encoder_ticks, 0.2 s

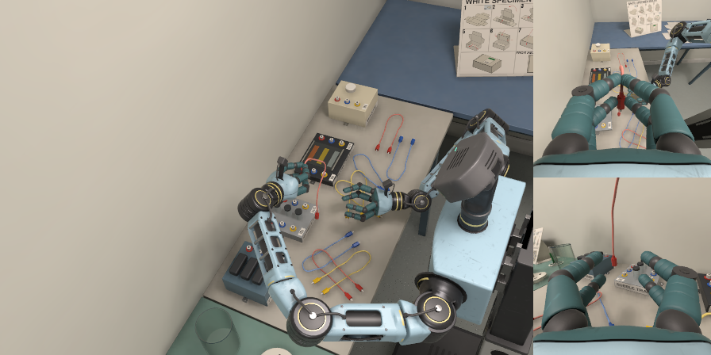R joints 15 70 -70 126 -93 -47 -129, 434 -147 140, 86 48 14, 50 -86 -10, 49, tips 19 -32 131, 19 32 131, -19 32 131, -19 -32 131. L joints 104 37 -86 82 -29 62 -147, 507 -12 410, -9 -90 -43, -100 9 1, 0, tips 18 5 131, 19 -8 133, -19 -13 131, -19 10 132. Torso joints 684. Base. Camera -12 835 1615, 38 -51 -77, -88 -46 -13
2216,2845,1249,3482,993,1508,583,49,19,-32,131,19,32,131,-19,32,131,-19,-32,131,3229,2473,1066,2980,1714,2749,379,0,18,5,131,19,-8,133,-19,-13,131,-19,10,132,684,0,0,2048

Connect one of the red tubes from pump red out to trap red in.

2336,2826,1099,3507,1098,1492,449,49,19,-33,131,19,32,131,-19,32,131,-19,-32,131,3229,2473,1066,2979,1714,2750,379,0,18,-2,128,19,6,127,-19,-4,128,-19,-1,127,684,0,0,2048
